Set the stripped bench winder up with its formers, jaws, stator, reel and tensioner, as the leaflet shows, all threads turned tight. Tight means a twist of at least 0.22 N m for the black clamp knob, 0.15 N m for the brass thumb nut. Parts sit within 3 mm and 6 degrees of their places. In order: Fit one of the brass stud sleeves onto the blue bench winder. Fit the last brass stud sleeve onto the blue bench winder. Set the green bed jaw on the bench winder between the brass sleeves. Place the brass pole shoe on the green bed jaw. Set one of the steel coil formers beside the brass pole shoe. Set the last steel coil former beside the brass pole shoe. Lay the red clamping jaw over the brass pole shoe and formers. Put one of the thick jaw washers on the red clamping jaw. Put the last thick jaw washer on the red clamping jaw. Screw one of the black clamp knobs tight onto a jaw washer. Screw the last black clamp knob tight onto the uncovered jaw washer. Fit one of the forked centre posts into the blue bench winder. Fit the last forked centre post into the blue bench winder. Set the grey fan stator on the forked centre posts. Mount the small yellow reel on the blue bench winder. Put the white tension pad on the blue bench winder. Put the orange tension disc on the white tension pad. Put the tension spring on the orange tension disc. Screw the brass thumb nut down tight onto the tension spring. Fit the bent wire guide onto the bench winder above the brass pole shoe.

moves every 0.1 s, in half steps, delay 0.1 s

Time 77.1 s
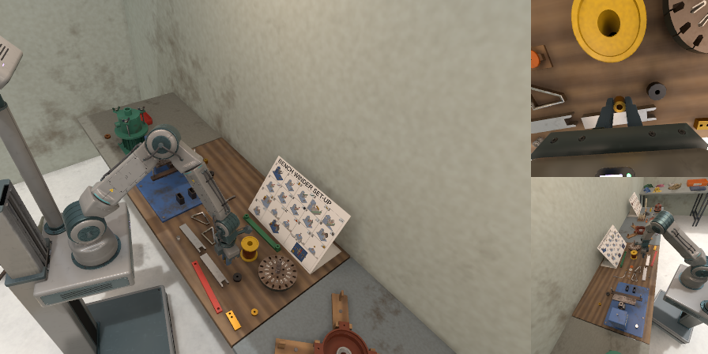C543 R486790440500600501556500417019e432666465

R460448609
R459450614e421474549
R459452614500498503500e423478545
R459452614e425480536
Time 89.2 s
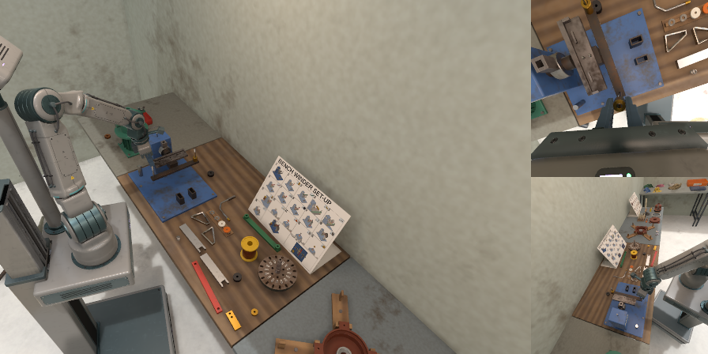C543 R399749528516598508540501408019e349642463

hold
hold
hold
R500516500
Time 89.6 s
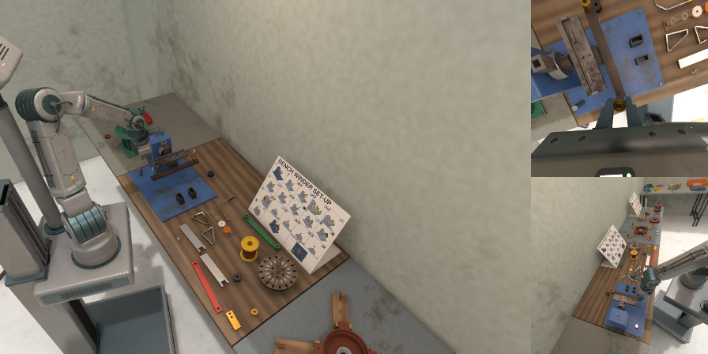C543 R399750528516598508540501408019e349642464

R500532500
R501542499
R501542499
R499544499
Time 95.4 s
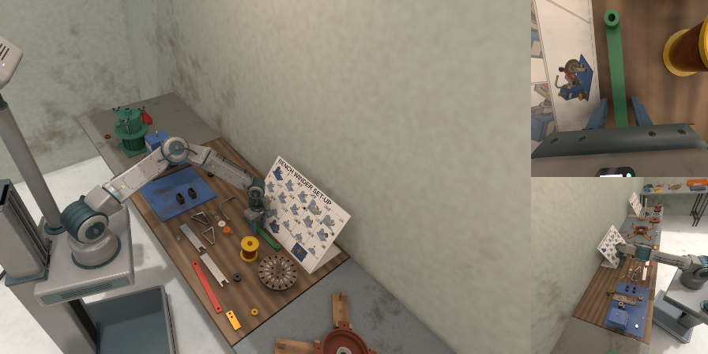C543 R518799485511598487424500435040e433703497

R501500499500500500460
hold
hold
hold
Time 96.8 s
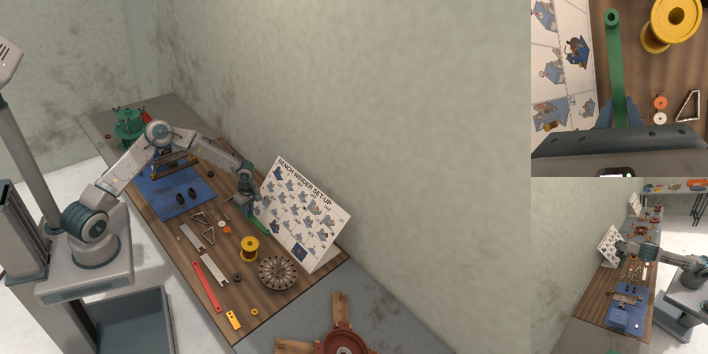C543 R504781492511599487424500435022e416687502

R400430553499480499500e394436508
R400432553500462500500e397434494
R399434555500448500500
R399436555500438500500
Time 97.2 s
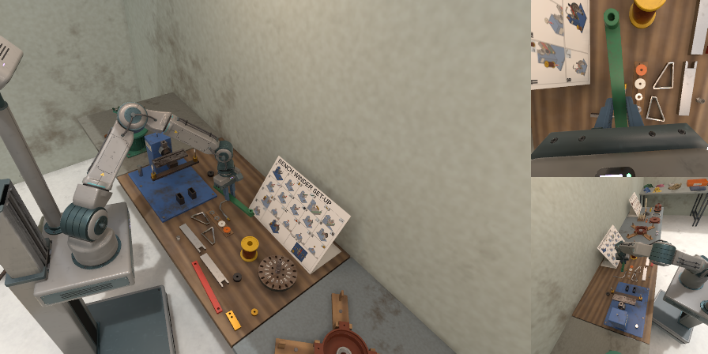C543 R483767504514598489434501425022e394673503

R397436556499432501500
R397438556497428500500
R397442559499426499500
R395446559500426500500
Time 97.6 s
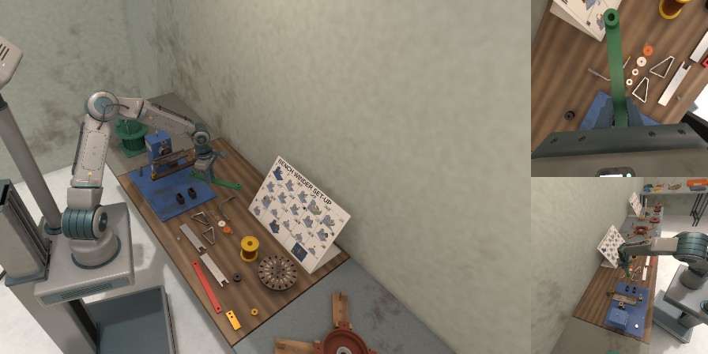C543 R458752517518598497484500401022e372654488

R393450561500428500500e451454435
R392454562500430500500e457464441
R390468563500436500500
R392480562500442500500
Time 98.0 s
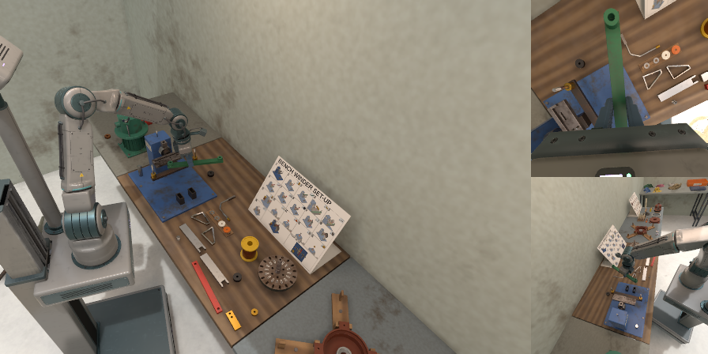C543 R438744528517598506531500405022e365647478

R404498555500456500500
R423512545500472500500
R454526527500486500500
R480532512
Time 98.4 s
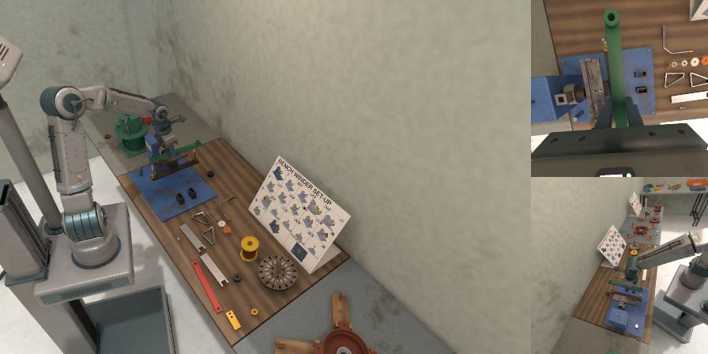C543 R416744541514598510562500422022e359645474

R496522501
hold
R501496499
hold
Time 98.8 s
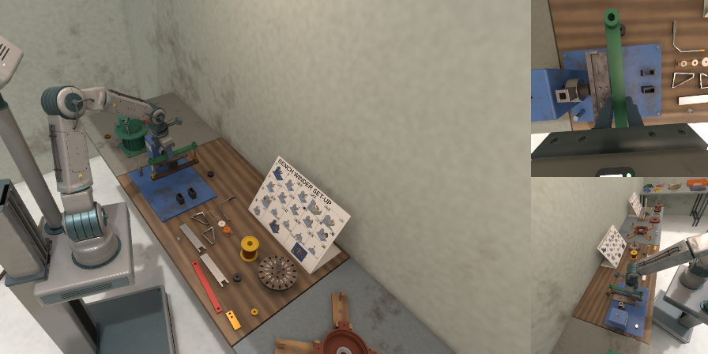C543 R415748542513599511563500422022e359646476

hold
R500496500501500499500
R500498500
R501504499
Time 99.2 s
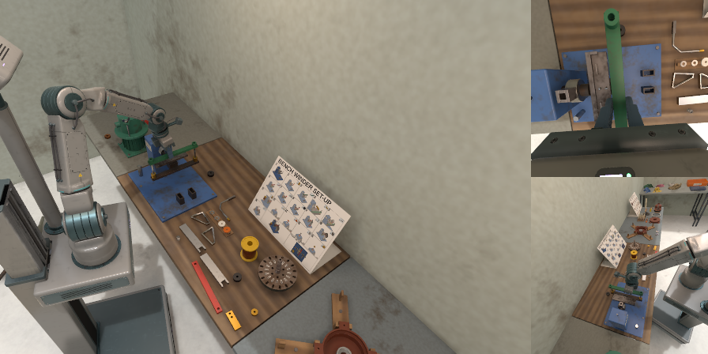C543 R415748542514598511562500422022e359646476

R501508499
R501506499501502499500
R500506500
R499508499
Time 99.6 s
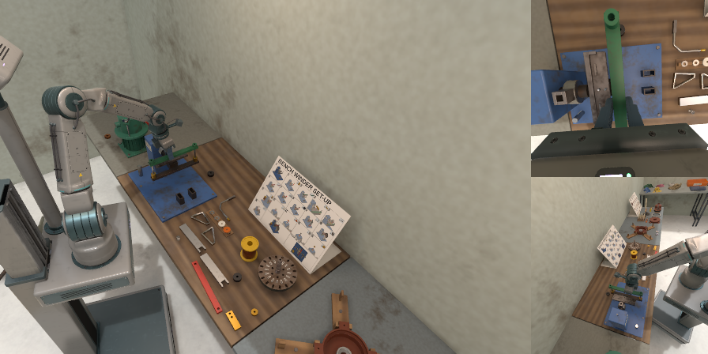C543 R415750542514598511562500421022e359647476

R500506500
R500500500
hold
hold
R500512500
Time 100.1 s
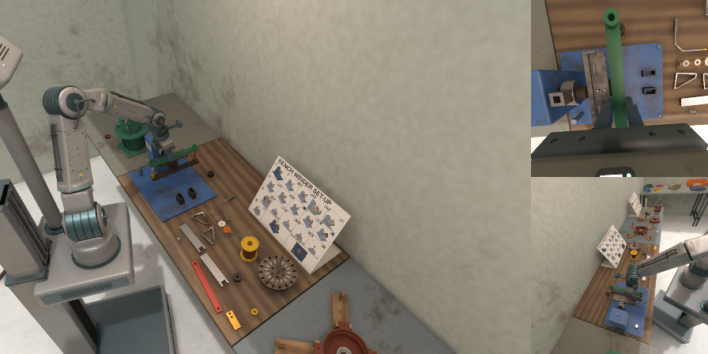C543 R415751542514598511562500421022e359647477

R500526500
R501536499e497516525
R501538499
R500534500
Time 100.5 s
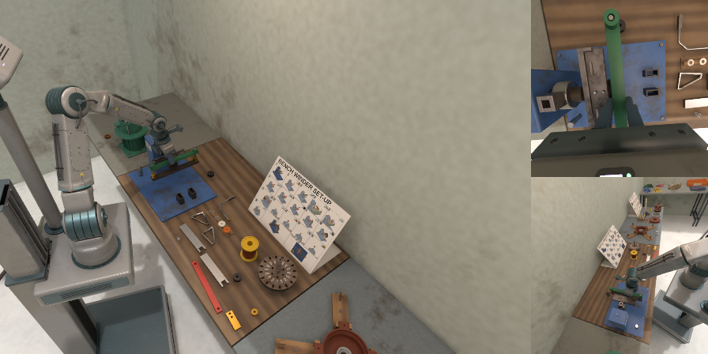C543 R415758542514598511562500421022e359649480

R500528497
R500514497
hold
hold
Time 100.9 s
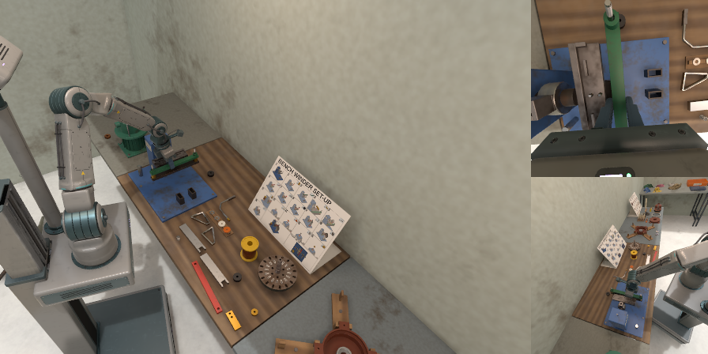C543 R415763541514598511562500421022e360651484

R500502500500500500510
R500502500500500500504
R499490501
R497468506
R504456493500500500518
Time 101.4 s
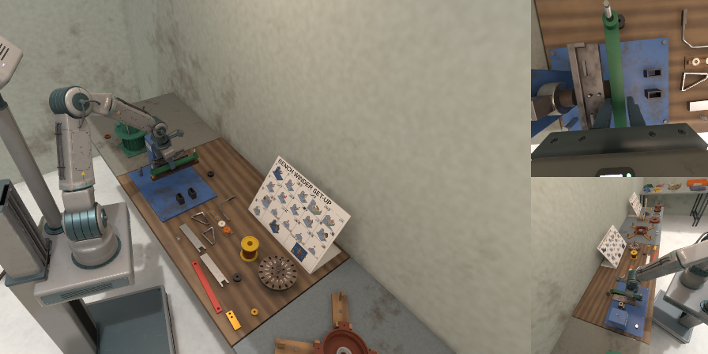C543 R415762541514598511562500421025e360651483

R511460477
R525478452
R542492423
R553502400
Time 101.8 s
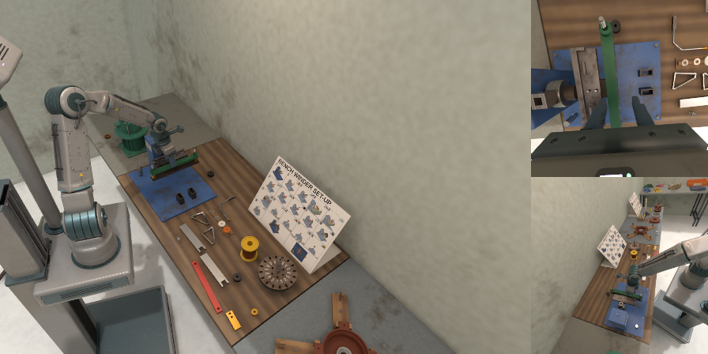C543 R418755537514598511562500422043e361647477

R558508389e538476453
R561512386e538480456
R561514386e542482460
R561516386e545486463
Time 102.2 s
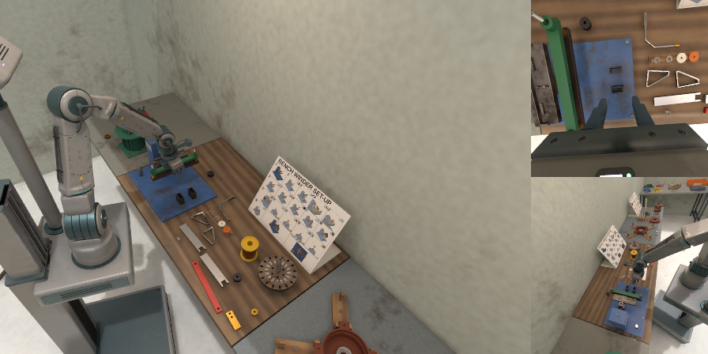C543 R430757514514598511562500422043e369641467

R561518386e543490467
R558518386499504501500e544496473
R558518386499510501500e545498483
R560520385499522501500e544504495
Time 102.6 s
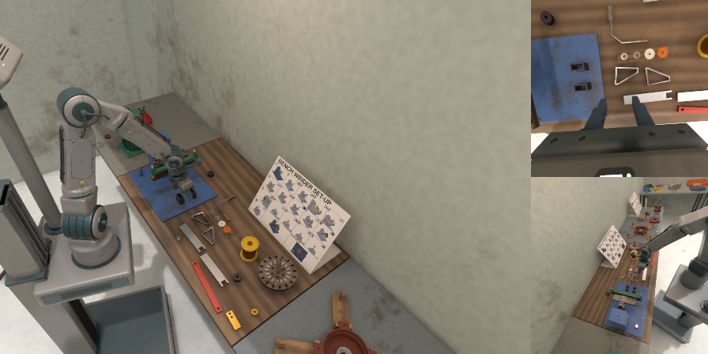C543 R443760490514598511561501421043e379639459

R561522383497536503500
R560522385496548504500
R560522385496556504500
R558522386497560506500
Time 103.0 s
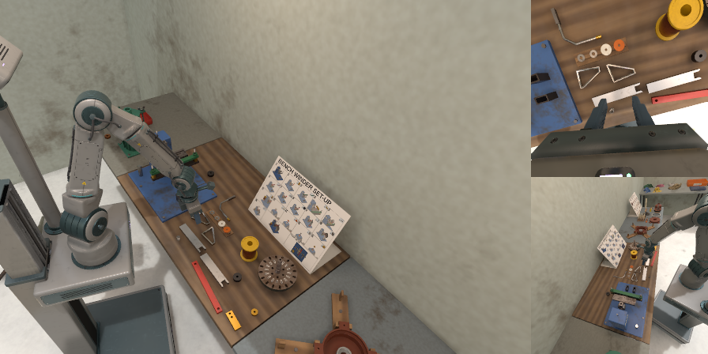C543 R457765462513599506536501407043e393642461

R557524385499564507500
R557526385499566507500e587544523
R557526385500566506500e592550517
R555526386500566506500
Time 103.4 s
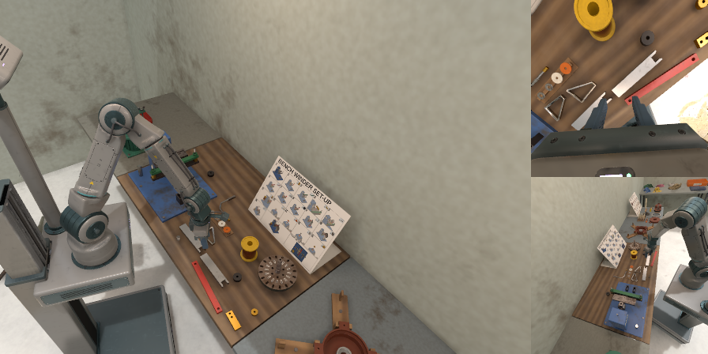C543 R468770441510600500495501400043e406648464

R554526385501568507500
R554528385503566506500
R555528386504562504500e597568466
R554528388504556504500e593572457
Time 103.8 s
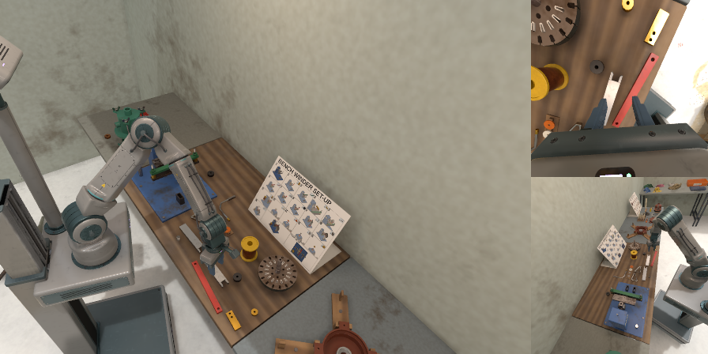C543 R480776416504600498448500415043e428661463

R554530388503552503500e586572444
R550532395503542503500e573568437
R546532405501528501500e560562436
R536532429500514500500e543550447
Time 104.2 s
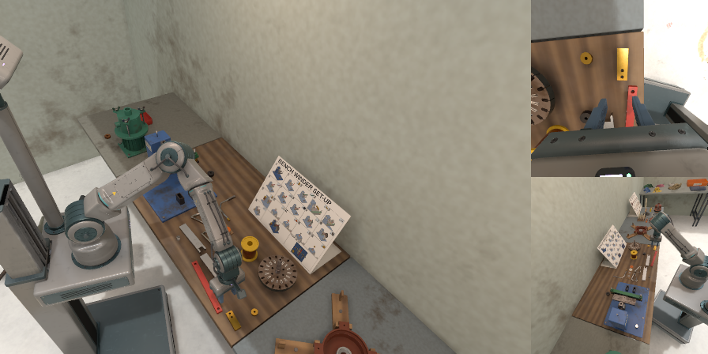C543 R492782393500600500420500440043e446676452

R521532456e528536463
R508526480e515522481
R503512494
hold
